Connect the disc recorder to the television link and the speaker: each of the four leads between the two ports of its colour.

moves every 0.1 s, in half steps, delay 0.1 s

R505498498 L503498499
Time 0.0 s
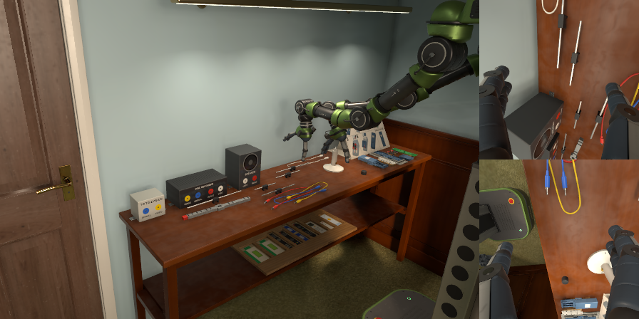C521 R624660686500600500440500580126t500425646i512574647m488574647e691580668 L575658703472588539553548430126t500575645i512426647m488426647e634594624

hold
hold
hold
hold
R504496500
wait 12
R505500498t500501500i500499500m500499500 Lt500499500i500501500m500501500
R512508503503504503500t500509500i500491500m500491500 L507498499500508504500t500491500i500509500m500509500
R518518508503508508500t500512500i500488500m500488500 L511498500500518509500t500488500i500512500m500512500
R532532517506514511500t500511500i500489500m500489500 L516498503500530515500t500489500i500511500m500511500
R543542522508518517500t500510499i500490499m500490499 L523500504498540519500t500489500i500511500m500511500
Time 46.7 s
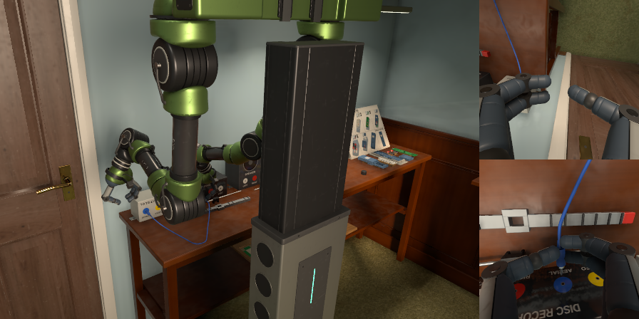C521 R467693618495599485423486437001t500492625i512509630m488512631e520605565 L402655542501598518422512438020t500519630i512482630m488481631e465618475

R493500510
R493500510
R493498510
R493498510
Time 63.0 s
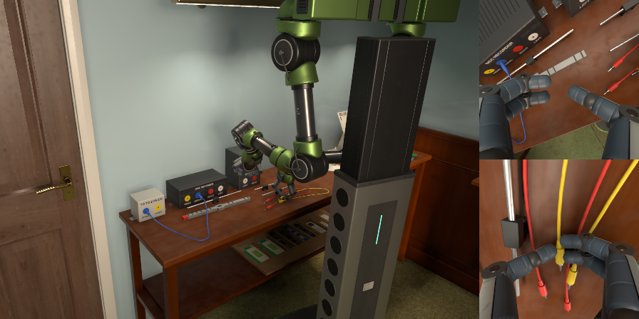C521 R557702649496600502579504439005t500489630i512509631m488512631e648619603 L509663625475591533597526503020t500519630i512482630m488481631e562616541

R501504498
hold
hold
hold
hold
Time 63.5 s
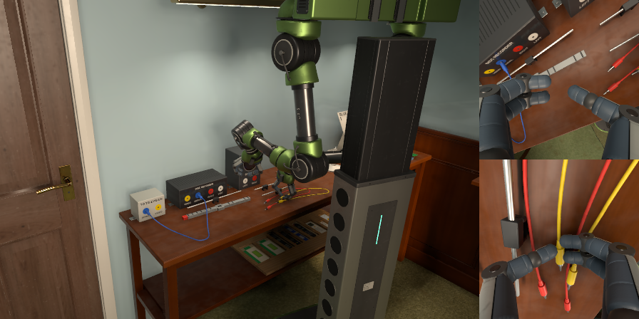C521 R557702649496600502579504439004t500489629i512509631m488512630e648619603 L509663625475591533597526503020t500519630i512482630m488481631e562616541

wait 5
R500502500
hold
hold
hold
hold
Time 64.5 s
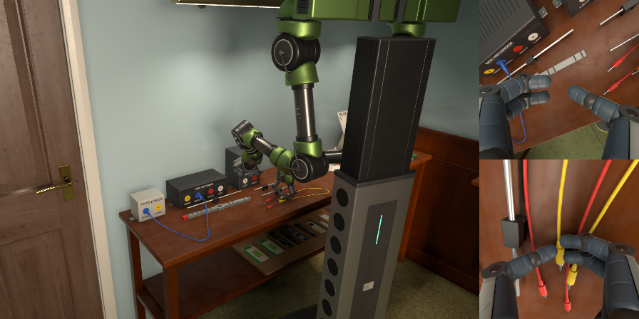C521 R557702649496600502579504439004t500489629i512509631m488512630e648619603 L509663625475591533597526503020t500519630i512482630m488481631e562616541

hold
R501500498t500503498i500497499m500497499
R500496500t500500499i500500499m500499499
R498494499500504500500t500496500i500504500m500502500
R497494503502508501500t500495500i500505500m500503500
R494496504502514501500i500505500m500503500
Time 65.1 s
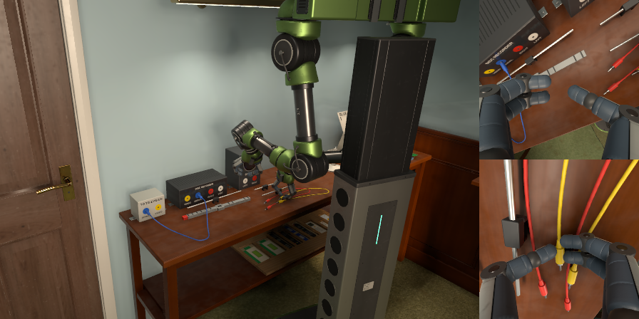C521 R557702649496600502579504439006t500488629i512510630m488512630e648619603 L509663625475591533597526503020t500519630i512482630m488481631e562616541

R496500505502516501500
R497504501500514500500
R500508500500510500500
R500512500
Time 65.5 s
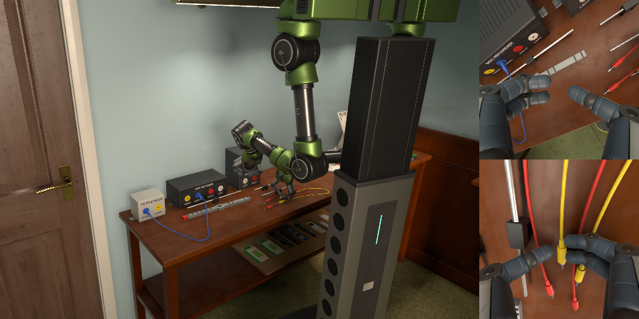C521 R556702649496600503574505433014t500484629i512515630m488515630e646619604 L509663625475591533597526503020t500519630i512482630m488481631e562616541

R501514498
R501498498m500500501
hold
Ri500500501
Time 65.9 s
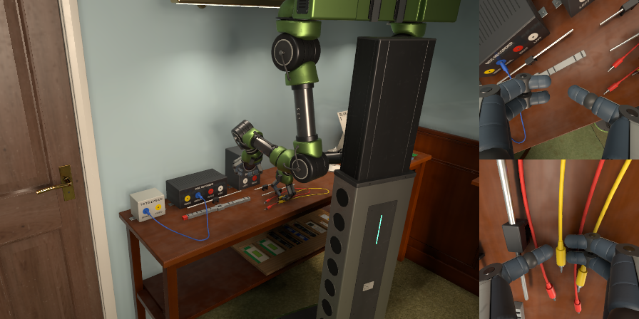C521 R556702649496600503573505431014t500484629i512515630m488515630e646619604 L509663625475591533597526503020t500519630i512482630m488481631e562616541

R500500500m500500501
hold
hold
Rt500501500i500499500m500499500
